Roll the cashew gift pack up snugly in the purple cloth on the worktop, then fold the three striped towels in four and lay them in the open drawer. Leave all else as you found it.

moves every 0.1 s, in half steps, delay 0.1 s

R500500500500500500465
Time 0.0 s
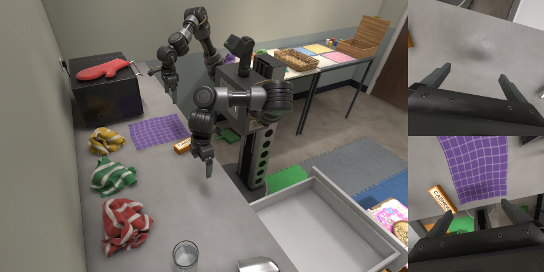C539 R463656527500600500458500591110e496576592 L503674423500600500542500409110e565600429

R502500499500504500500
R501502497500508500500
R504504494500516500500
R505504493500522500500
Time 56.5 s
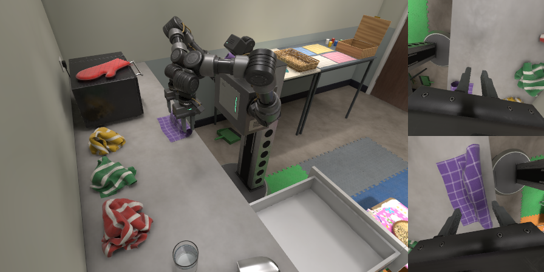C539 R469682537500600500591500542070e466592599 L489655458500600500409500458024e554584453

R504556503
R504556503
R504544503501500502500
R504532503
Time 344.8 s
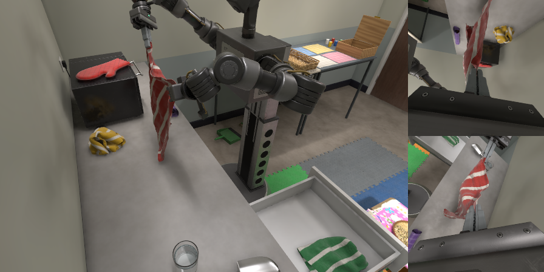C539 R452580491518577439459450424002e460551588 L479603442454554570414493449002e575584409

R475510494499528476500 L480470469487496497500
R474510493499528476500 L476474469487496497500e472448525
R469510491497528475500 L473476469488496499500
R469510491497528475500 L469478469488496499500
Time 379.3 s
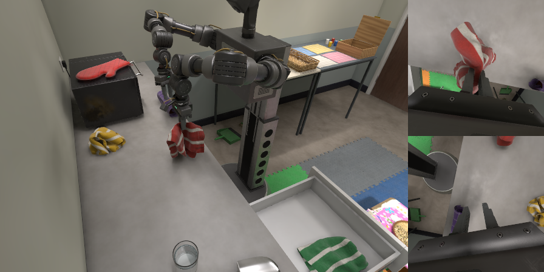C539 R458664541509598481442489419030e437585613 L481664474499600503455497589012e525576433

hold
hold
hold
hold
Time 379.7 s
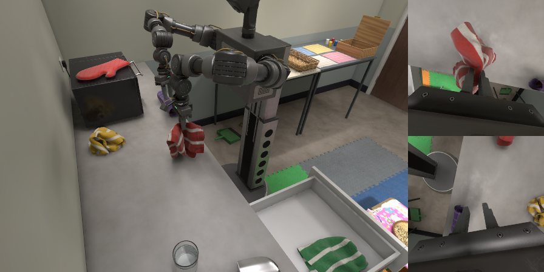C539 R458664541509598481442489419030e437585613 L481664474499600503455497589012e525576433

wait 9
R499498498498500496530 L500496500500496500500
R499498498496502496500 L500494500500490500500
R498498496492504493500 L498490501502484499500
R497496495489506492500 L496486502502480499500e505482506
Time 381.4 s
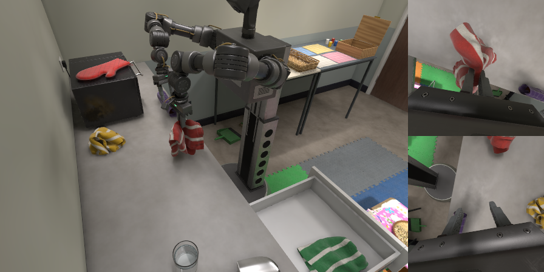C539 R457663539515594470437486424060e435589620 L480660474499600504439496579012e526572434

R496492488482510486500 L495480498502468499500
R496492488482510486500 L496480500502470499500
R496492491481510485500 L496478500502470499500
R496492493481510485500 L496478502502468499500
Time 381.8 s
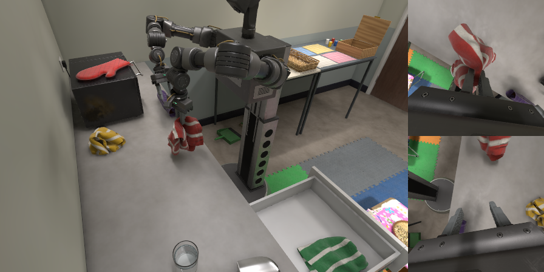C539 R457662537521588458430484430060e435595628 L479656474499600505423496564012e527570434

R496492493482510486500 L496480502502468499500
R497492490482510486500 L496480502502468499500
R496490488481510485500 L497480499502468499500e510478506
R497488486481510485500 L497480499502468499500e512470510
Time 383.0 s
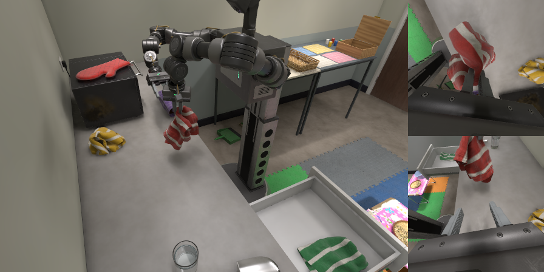C539 R455655529535560428415488448060e436612642 L477646474497599510400496506012e531565434

R499484480485506483500 L497482499504470498500
R498482479483506484500e503522505 L497482499504470498500
R497480479483506484500 L496482500505468497500
R497482481485506483500 L496482502506470499500
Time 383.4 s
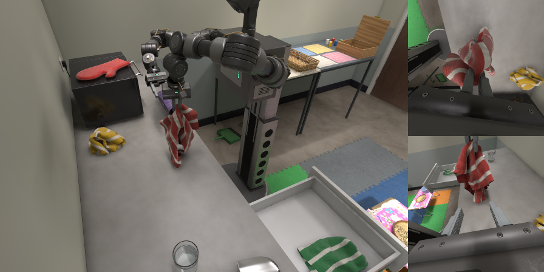C539 R455652525539548421412493453060e437618643 L476642474496599512401497485012e533564433

R498484483487504487500 L498486501504474498500e508494498
R500488487489504487500 L498488501504478498500e511486504
R500490491491504491500 L498490501502482499500e510482506
R499492494494502492500 L498492501502488499500e509484505
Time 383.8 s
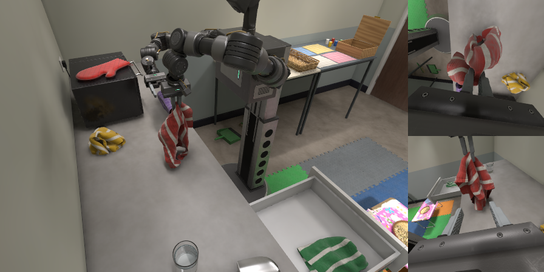C539 R454648521540535415410498457060e437622643 L476639475494599515407500463012e534563433

hold
L500498500500498500500
hold
hold
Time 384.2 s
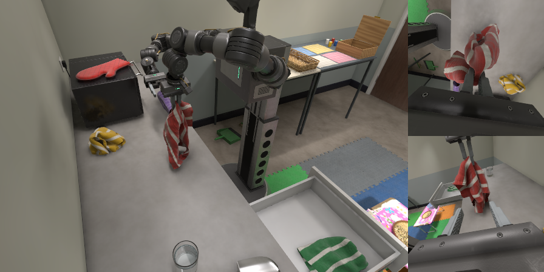C539 R454647520541531414410500457060e437624643 L475638475493599515409500458012e535561434

hold
hold
hold
R502500499
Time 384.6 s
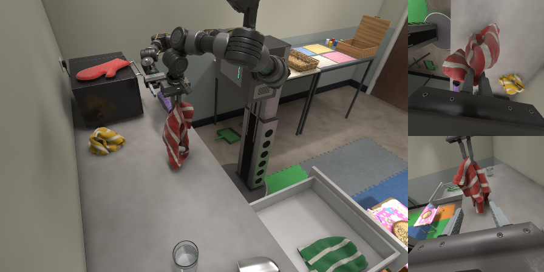C539 R454647520541531414410500457060e437624643 L475638475493599515409500458012e535561434

hold
hold
hold
hold
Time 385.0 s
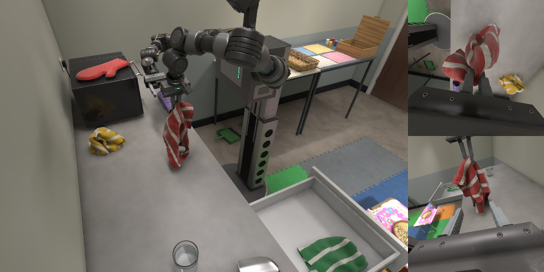C539 R454647520541531414410500457060e437624643 L475638475493599515409500458012e535561434

hold
R502502499498500501476 L500492500503500501500
R503508496 L500482500
R504512494 L502468499504500503500
R505516491 L500460500504500504500
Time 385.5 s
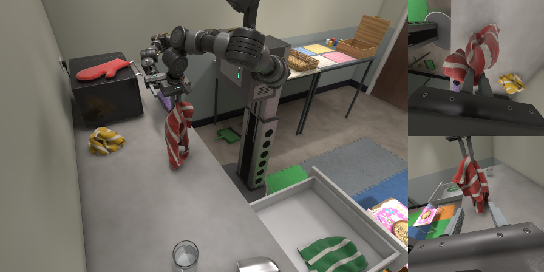C539 R454648520540531414410500457049e437625643 L475636475493598516409500458012e536561434

R506522490 L500448500507500505500
R507526488 L500440500507498505500
R506528486499502498500 L502434499509498505500
R506526486 L500436500509500505500
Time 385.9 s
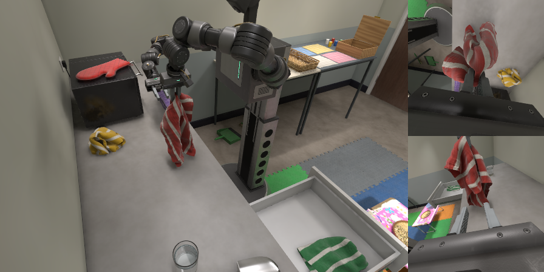C539 R455652518541531414410500457036e437627641 L475626475489597520409499458012e540558433

R506528486497500499500 L500434500510500506500e528474506
R506528486 L501436502508500507500
R507528488 L501434502507500505500
R509526487 L501434502507500505500e524472513
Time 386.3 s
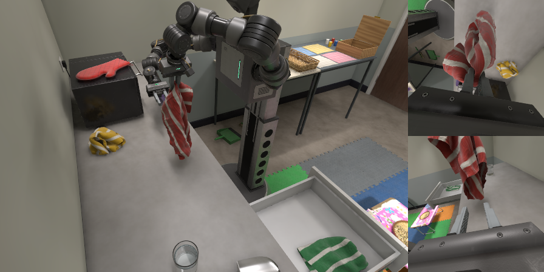C539 R457658515541529413409500458036e437632638 L475613475485595526410498457012e546553434

R506528486 L500434500509498505500e529466517
R506528486 L500436500510498506500e528470515
R507528488497500499500 L500434500508500507500
R509526487 L500436500508500507500
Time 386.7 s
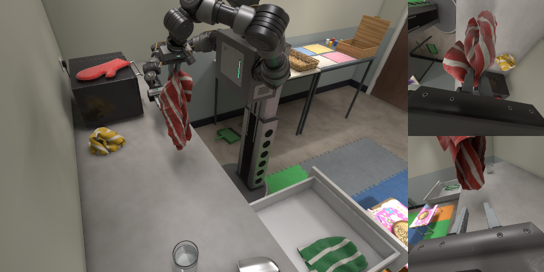C539 R458663512541529413409500458036e438635635 L475600475482593531410497456012e551547437

R505524488 L500442500507500505500
R504520489 L500452500506500504500
R503514492 L501464502504500503500
R504510494 L501474502503500501500
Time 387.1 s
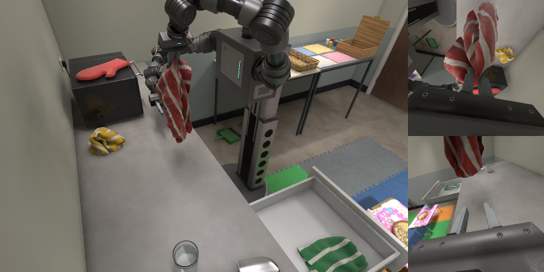C539 R459668510541528413409500457036e438639633 L475588475478591536410495456012e553544440

L500486500
hold
hold
hold
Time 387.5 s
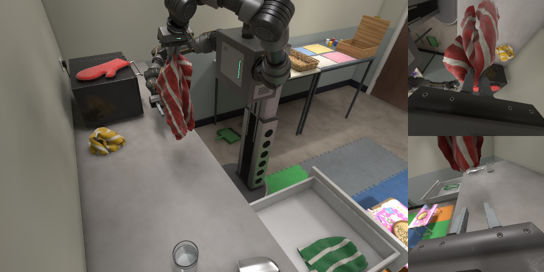C539 R460669509541528413409500457036e438640632 L475585475478590537410496456012e554542441

hold
hold
hold
hold
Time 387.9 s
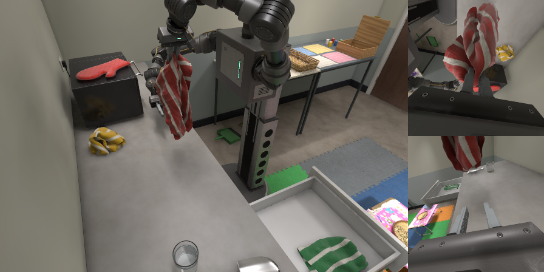C539 R460669509541528413409500458036e438640632 L475585475478590537410496456012e553542441

hold
hold
hold
hold
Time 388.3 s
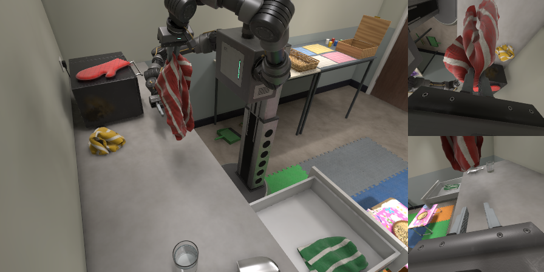C539 R460669509541528413409500458036e438640632 L475585475478590537410496456012e554542441

hold
hold
hold
hold
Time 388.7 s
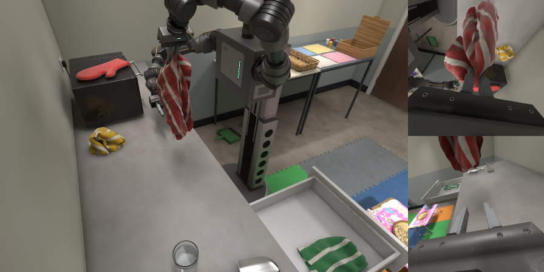C539 R460669509541528413409500458036e438640632 L475585475478590537410496456012e554542441

hold
hold
hold
hold
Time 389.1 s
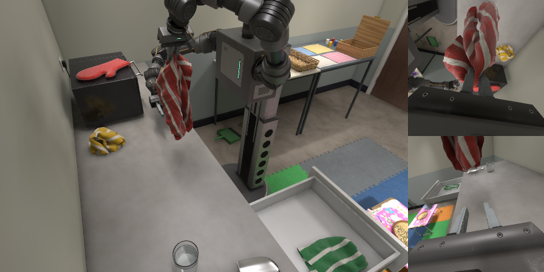C539 R460669509541528413409500458036e438640632 L475585475478590537410496456012e554542441

hold
hold
hold
hold
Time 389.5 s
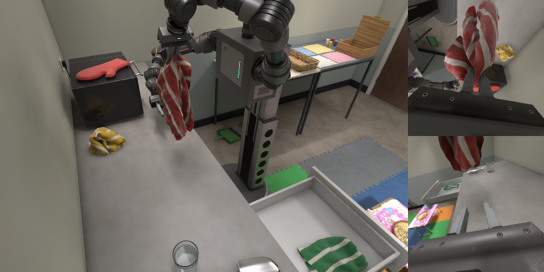C539 R460669509541528413409500458036e438640632 L475585475478590537410496456012e554542441

hold
hold
hold
hold
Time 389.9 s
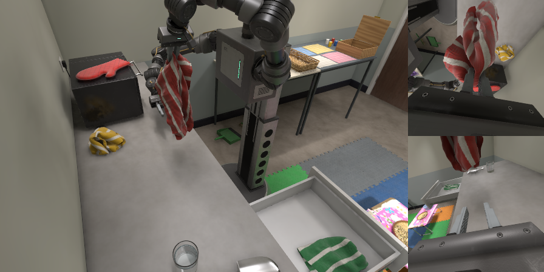C539 R460669509541528413409500458036e438640632 L475585475478590537410496456012e554542441

hold
hold
R500500500 L502500499499502503500
R497500499 L502500499499506503500
R496498496498500501500 L503500501497512504500
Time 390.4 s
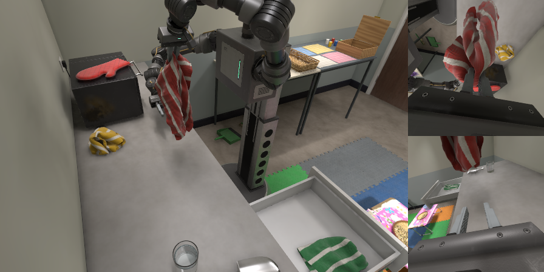C539 R459669509541528413409500458036e438640632 L475585475477590537410495457012e554542441

R495496494 L503500501496516506500
R495496494496500502500 L504500500495520507500
R493496495 L504500500493522508500
R492496493496500502500 L505500502493524508500
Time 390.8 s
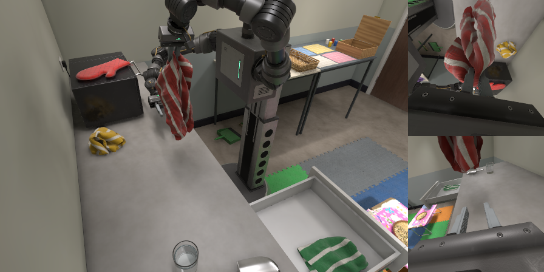C539 R459669508541527413410499457036e438640631 L476585475478590537406491466012e554542441

R492496493 L505500502494526510500
R492496493496500502500 L504498500494526510500
R492494493 L506498499494526510500
R492494493496498502500 L505498502493524508500
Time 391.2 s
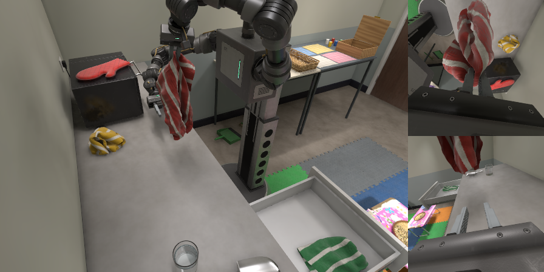C539 R457668506540526412410497458036e438640630 L477585475478590537403484483012e555541442

R492496493 L505500502493524508500
R492496493496500502500 L504500500493524508500
R492496493 L504500500494526510500
R492496493496500502500 L504500500494526510500
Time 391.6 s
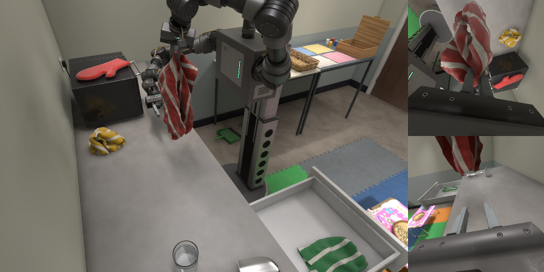C539 R455667505541524412410495457036e438640629 L478585475479591536403477501012e556540443

R491496491 L506500499494524510500
R492496493496498502500 L506500499493524508500e512488510
R492494493 L504498500493524508500
R489496492496500502500 L503500501493526508500
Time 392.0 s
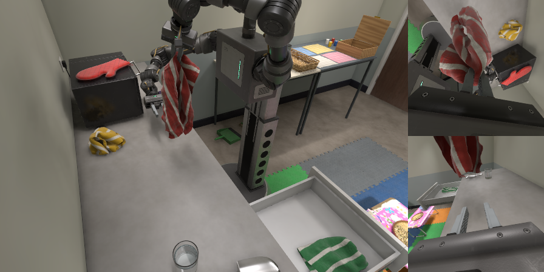C539 R454666503541522412410493456036e438640627 L479585475480591535407471521012e558539443

R487496491 L500502500493526508500
R488498490498500501500 L499502498493526508500
R488498490498500501500 L499502498494524510500
R486498489496500502500e496490493 L499502498494524510500
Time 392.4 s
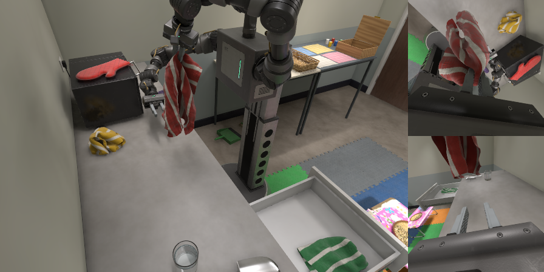C539 R453665502541521411410491456036e438640626 L480585475480592534414467539012e559537445

R484498490e498492492 L498502496494524510500e500502496
R484500490498500501500 L496502496493524508500
R486498494498498501500 L498502501493526508500
R487496495496500502500 L502498504493526508500
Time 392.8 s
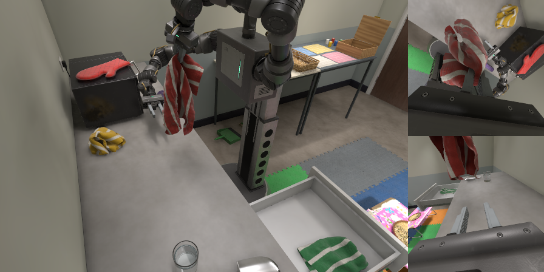C539 R451665500541520411411490456036e437639624 L481585474480592533424464554012e560537444

R485496492496500502500 L498500501493526508500e502500499
R482496491496500500500 L496504497493524508500
R481498489 L495504498493524508500
R481500489498500501500 L494504496495522507500
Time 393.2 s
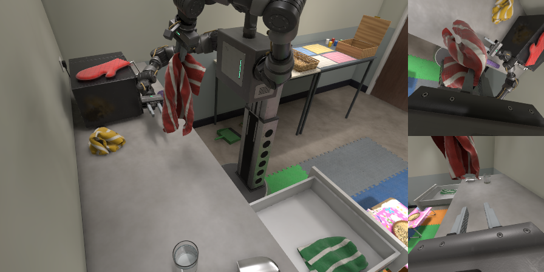C539 R450663499542518411411488456036e437639623 L483585476480593532437463569012e561537445

R481500489498500501500 L491504495496518504500
R481500489 L488506493497512504500
R480500487 L488506490499510503500
hold
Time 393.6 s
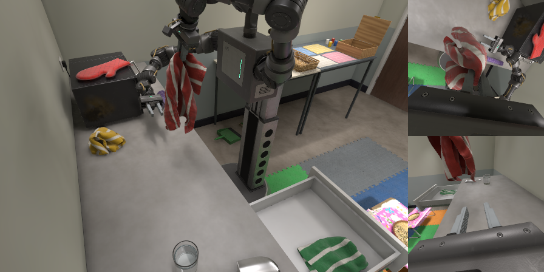C539 R449663499542518411411487456036e437640622 L484585476479593531447463576012e562536445

R483500488498500501500 L486506489
hold
hold
hold
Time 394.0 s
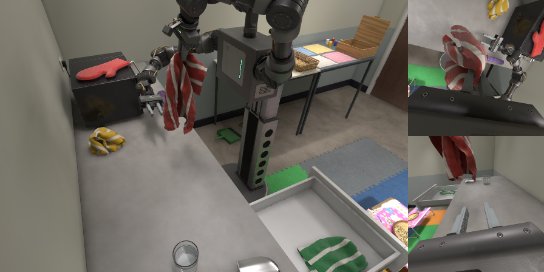C539 R449663499542517411412486456036e437640621 L484584476479593532449462577012e562536445

R484504490 L484508490499500498500
hold
hold
hold
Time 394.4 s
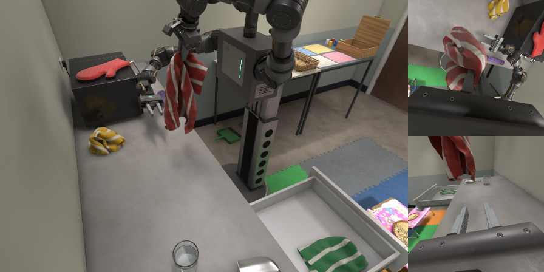C539 R449663499542517411412486456036e437640621 L484584476479593531449463578012e562536445

hold
L481508489502500499500
hold
hold
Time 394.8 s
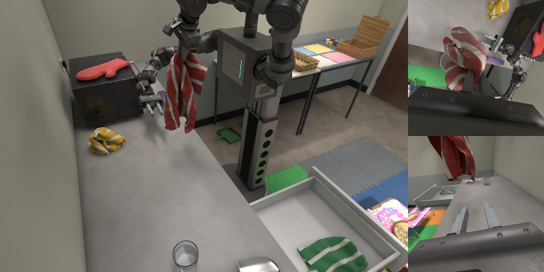C539 R449663499542517411412486456036e437640621 L484584476479593531449463577012e562536445

L483506488
hold
hold
hold
